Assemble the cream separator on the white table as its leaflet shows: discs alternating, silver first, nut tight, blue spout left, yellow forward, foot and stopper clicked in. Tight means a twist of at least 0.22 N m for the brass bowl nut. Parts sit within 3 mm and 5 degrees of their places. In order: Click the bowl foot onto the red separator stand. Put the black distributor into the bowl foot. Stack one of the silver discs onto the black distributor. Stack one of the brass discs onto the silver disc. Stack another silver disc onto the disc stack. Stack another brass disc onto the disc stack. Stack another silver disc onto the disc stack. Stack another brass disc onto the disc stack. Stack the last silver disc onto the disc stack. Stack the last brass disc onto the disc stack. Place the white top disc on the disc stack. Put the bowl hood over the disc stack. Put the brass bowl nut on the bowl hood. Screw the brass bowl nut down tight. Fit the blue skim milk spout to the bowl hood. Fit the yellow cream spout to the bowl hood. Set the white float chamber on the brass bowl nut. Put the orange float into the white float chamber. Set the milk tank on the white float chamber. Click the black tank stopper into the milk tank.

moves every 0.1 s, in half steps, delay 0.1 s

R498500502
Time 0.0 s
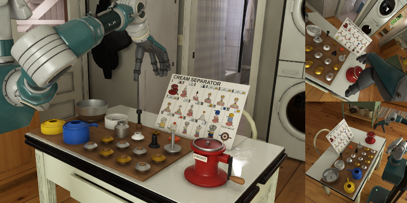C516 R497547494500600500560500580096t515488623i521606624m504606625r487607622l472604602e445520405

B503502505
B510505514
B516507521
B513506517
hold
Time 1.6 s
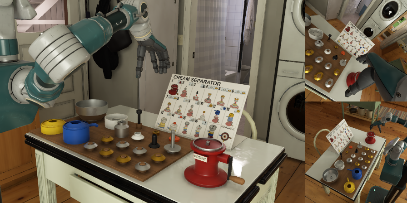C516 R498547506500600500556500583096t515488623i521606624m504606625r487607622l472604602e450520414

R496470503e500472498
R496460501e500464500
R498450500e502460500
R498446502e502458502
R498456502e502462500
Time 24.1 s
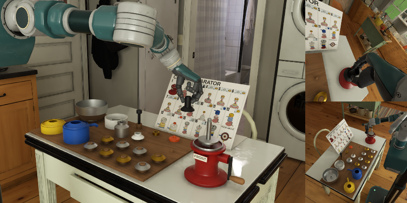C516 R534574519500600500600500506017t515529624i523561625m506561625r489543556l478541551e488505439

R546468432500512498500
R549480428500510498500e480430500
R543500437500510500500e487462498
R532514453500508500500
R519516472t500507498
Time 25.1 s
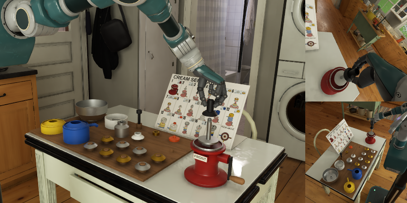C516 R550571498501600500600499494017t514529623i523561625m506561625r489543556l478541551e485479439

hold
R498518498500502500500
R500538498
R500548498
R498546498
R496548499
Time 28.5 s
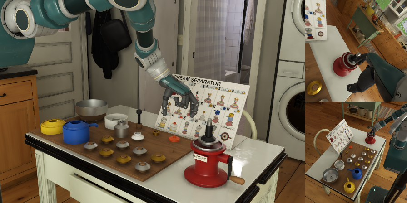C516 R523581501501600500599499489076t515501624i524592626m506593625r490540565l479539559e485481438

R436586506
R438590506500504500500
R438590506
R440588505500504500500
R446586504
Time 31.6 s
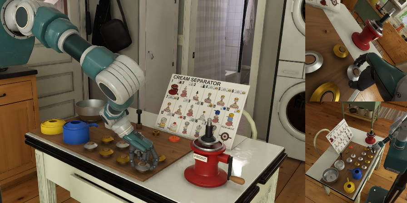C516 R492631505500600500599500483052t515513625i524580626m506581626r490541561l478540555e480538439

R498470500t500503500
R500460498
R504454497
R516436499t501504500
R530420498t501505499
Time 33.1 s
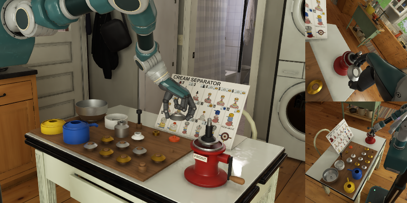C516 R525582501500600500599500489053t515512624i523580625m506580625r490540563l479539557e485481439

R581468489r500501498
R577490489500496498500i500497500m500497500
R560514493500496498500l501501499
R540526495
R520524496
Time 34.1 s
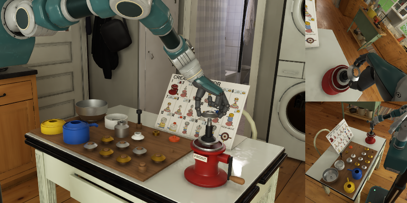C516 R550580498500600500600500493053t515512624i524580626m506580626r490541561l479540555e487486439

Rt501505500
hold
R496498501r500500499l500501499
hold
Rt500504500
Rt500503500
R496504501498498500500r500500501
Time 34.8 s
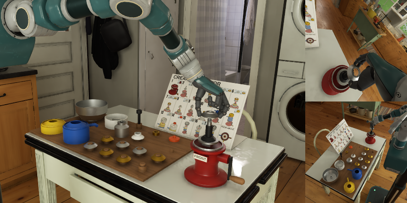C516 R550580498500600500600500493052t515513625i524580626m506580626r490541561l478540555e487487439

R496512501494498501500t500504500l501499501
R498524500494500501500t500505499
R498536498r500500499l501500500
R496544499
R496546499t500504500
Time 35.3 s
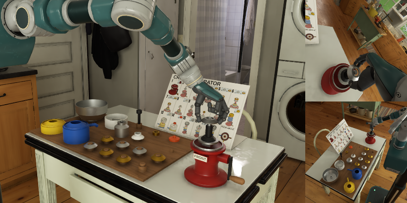C516 R550587498499600497600501494052t515513624i524580626m506580626r490541562l479540556e488493439

R498544498t500503500
R496544501500500500500t500502500r500500501
R496538501m500498499l500500501
R496530499r500500502
R498516498
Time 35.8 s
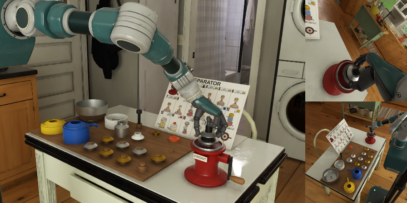C516 R549599498499600497600501494053t515512624i524580626m506580625r490541562l479540556e488507438

R498506498t500505500
Rr500500499
Rl500500499
Rm500497500r500500498
Ri499498500
hold
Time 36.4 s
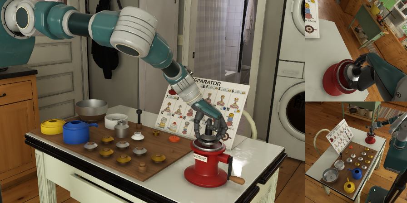C516 R550600498499600497600500494052t515513624i524580626m506581625r490541562l479540556e488509438

hold
Rt500502500i500499500m500499500
Rt500501500i501500500m500500499
Rt500499500i500501500m500501500
R496494501t500498500i500502500m500502500
R496474501t500497500i500503500m500503500
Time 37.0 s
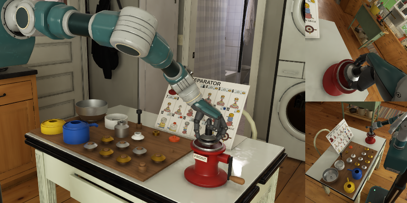C516 R550600498499600497600500494054t515512624i524581626m506581625r490541561l478540555e488509438

R496448503t500497500i500503500m500503500
R493426503t500492500i500508500m500508500r500500502l500500502
R487414507t500491500i500509500m500509500
R476412513
R461422522r500500502l500500502e489420506
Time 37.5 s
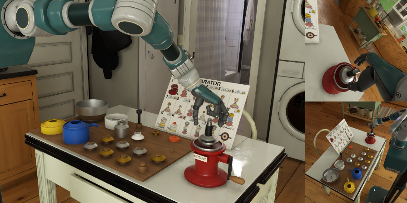C516 R549586499500600497600500494069t515505625i524589626m506589625r490541562l478540557e488494439

R446454528502498500500
R436490537r500500502
R430528540
R430556538500498502500r500499501l501499501
R433572535r500499501
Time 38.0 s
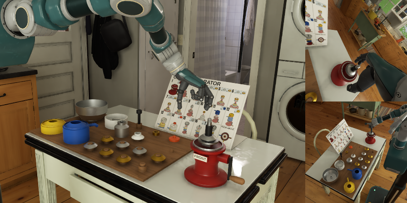C516 R534577507500600498600500495076t515501624i524592626m506592625r490541565l478540559e487488440

R439578532
R444584529502500500500
R448586528
R454588525
R458590524500498500500
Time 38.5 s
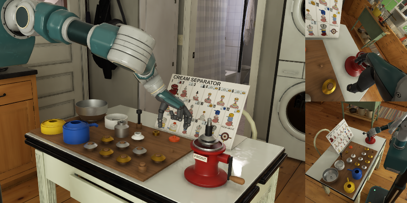C516 R519599516499600499600501495076t515501624i524592626m506593625r490540566l479539560e486523439

R459588520
R465580517502498498500e477564517
R472566513
R478550510
R485532507
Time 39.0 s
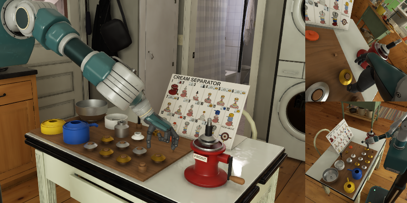C516 R510620522500600500600500497076t515501624i524592626m506593625r490540566l479539560e479545444

R491520504
hold
hold
hold
hold
hold
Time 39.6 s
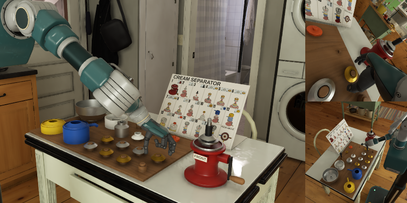C516 R507626523500600500600500497076t515501624i524592626m506593625r490540566l479539560e477549445

R498512498t500505500i500495500m500494500
R498524498t500511500i500490500m500489500
R498524498t500511500i500489500m500489500
R498516500t500503500i499500500m500499500
R498510500t500504500i500499500m500498500r500500498l500500498
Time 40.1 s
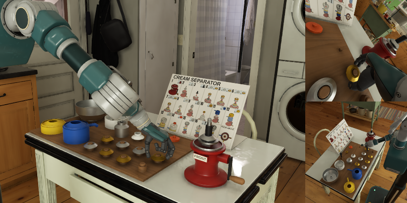C516 R507631523500600500600500497056t515511625i524582626m506582625r490540566l479539560e475551446

Ri500497500m500498500r499500500l500501500
R498498498t500502500i500497500m500497500l500500499
Rt500503500i500497500m500497500r500500499l500500499
Rt500504500i500498500m500497500r500500497l500500497
hold
Ri500498500r500501498
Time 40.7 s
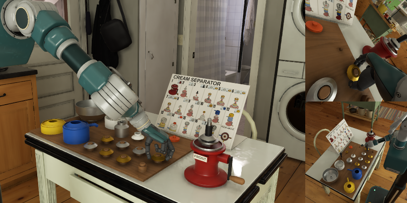C516 R507631523500600500600500497054t515512625i524581626m506581625r490540565l479539558e475552446

Rt500504499m500497499r500501498l501501499
hold
Ri500498500
hold
Rm500498500
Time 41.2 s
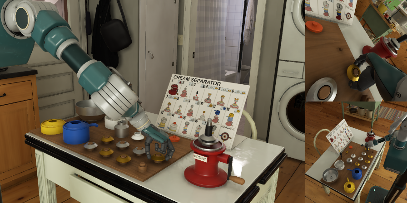C516 R507631523500600500600500497052t515513624i524580626m506580625r490541561l479540556e475552446

Rt500503500m500499500
Rt500502500r500500501
Ri500499499l500499501
hold
R498496500r500500501
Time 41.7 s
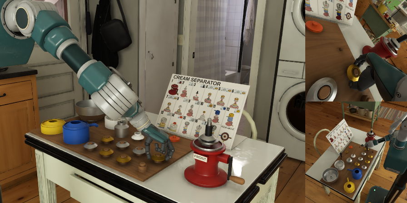C516 R507631523500600500600500497053t515512624i524580626m506580625r490541562l479540556e475552446

R498484500t501504500m500498500
R498470500t501505500i499498500r500500499
R500458498m500497500l500500499
R503446495
R514430489t500504500e527442483
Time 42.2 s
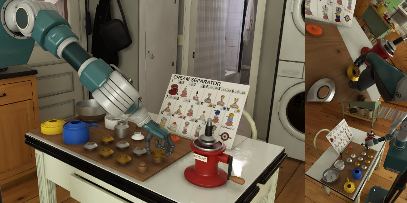C516 R508626523500600500600500497052t515513624i524580625m506580625r490541562l479539556e477549445

R525414483t500503500m500498499
R535404479502502500500t499502500
R538404476i500499500r500500501l501500501
R544406473t500504500
R546408473t500505500i500498500
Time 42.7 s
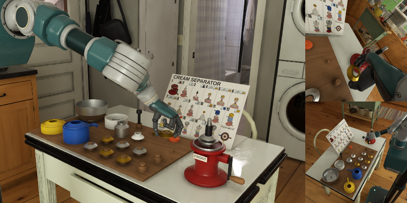C516 R514606519501600501600499496053t515512624i523580625m506580625r490541561l478539556e484528439

R550410472t500506500r500500499l500500499
R555414469502502500500
R560422464m500497500r500501499l500501499
R566432459500502498500t500504500r500501499
R573454456
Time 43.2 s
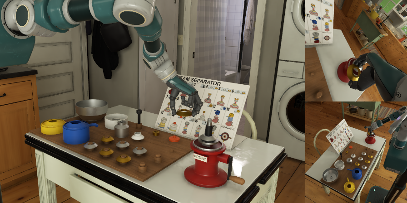C516 R531581509500600501600500495052t515513625i524580625m506580625r490541561l479540555e488487441

R573480454502502498500
R558508463
R538522475
R520524486
R509516492
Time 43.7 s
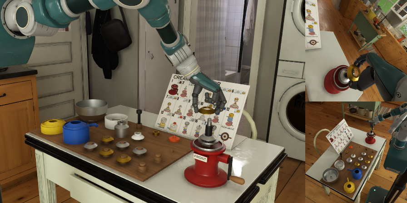C516 R548578499501600502600499494052t515512625i524580625m506580625r490541561l479540555e487481441

hold
hold
hold
hold
hold
R498502500496500503500
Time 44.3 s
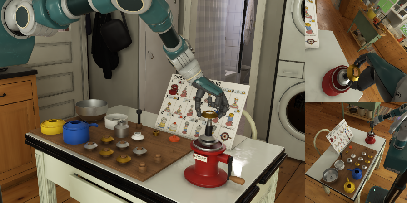C516 R550580498501600501600499494052t515512625i524580625m506580625r490541561l479540555e487483441

R498504500493500505500
R498510500493500505500
R498516500494500503500
R498528498496500501500
R498540498
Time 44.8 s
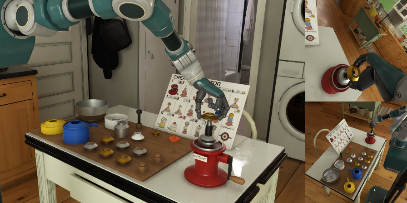C516 R550583498498600497600502494052t515512625i524580625m506580625r490541561l479540555e488488441

R496546499
R496546499
R498542498
R498538500
R496530501
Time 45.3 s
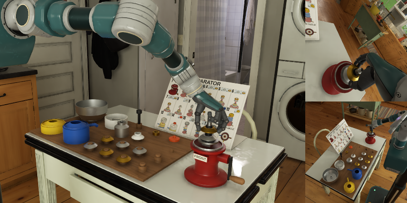C516 R550595498498600496600502494052t515512625i524580625m506580625r490541561l479540555e488504439

R496520501
R496508501500500500500
hold
hold
hold
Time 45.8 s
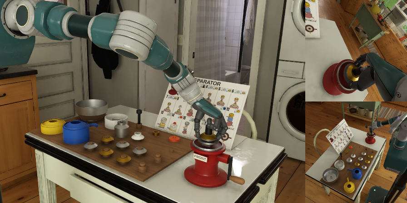C516 R550600498498600496600502494052t515512625i524580625m506580625r490541561l479540555e487511438

hold
R498498498t500503500i500499500m500499500
Rt500501500i500500501m500499500
Rt500499500i500501500m500501500
R496494499t500498500i500502500m500502500
R496474501t500497500i500503500m500503500
R496448503t500497500i500503500m500503500
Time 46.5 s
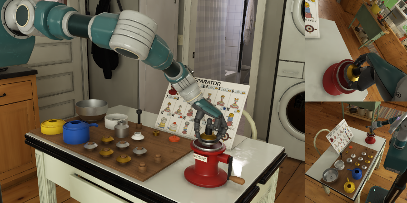C516 R550599498498600496600502494055t515511625i524581625m506581625r490541561l479540555e487511438

R493424505t500492500i500508500m500509500r500500502l500500501
R485412509t500491500i500509500m500510500l500500502e505382526
R470412516500496500500i500508500e494390522
R456426527500494500500r500500502l500500502e488418512
R440458536502494500500
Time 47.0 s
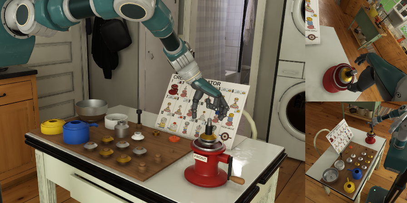C516 R547581500498600496600501495074t515502625i524591626m506591626r490541563l478540557e488485442

R427494544502492500500r500500502
R421528547500490502500l500499501
R422548549500490502500r500499501
R427556546502490500500r500499501
R436558537502492500500l501500501e488662470
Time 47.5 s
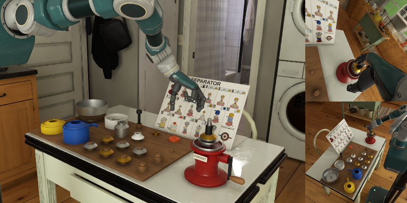C516 R528580512499600497600502503077t515500625i524593626m506592625r490541565l478540559e489490441

R437562534502494500500l501500501e474672481
R434568539502492500500e470652502
R433572543500492500500
R433576543500492500500
R436576541502492500500
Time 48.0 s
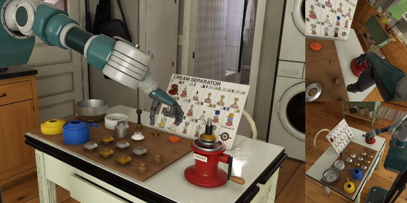C516 R513596522499600498600501510077t515500625i524593626m506592625r490540566l479539560e483532439

R438576536502494500500
R441574533502494498500
R443570533502492498500
R452560527
R461546522500496500500
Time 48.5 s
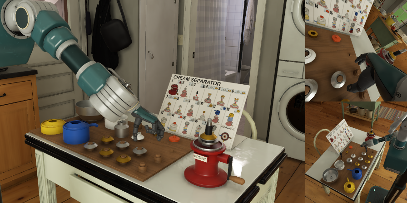C516 R496616533500600499599500516077t515500625i524593626m506592625r490540566l479539560e473555447

R472530515e490518512
R483518509502498500500
R491508506
hold
hold
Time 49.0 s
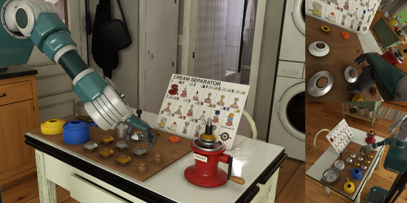C516 R489626538500600500598500520077t515500625i524593626m506592625r490540566l479539560e469561451

hold
hold
R500512498t500502500i500497500m500496500
R500524498t500508500i500491500m500491500
R498526498t500510500i500489500m500488500
R496518499t500510500i500491500m500495500
